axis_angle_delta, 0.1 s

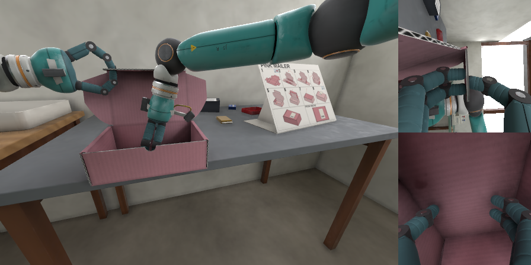R 551 -1 21, 1 28 -96, -99 17 4, 78, tips 0 -48 145, 12 47 146, -12 47 147. L 639 67 220, 36 -93 4, -9 1 100, 0, tips 0 11 130, 12 -6 131, -12 -4 129. Base. Camera 188 -26 203, 90 -26 -36, -28 -96 0

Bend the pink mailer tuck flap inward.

right position: -0.1 0.0 -1.0; rotation: -0.33 -0.94 0.02 0.2; gripper: 7.7; index: 0.0 -0.1 0.1; middle: 0.0 0.0 0.0
left position: 0.2 0.2 -0.5; rotation: -0.12 -0.99 0.08 2.9; thumb: 0.0 -1.5 -1.1; index: 0.0 1.3 -1.0; middle: 0.0 0.9 -0.6
base: 0.0 0.0 0.0
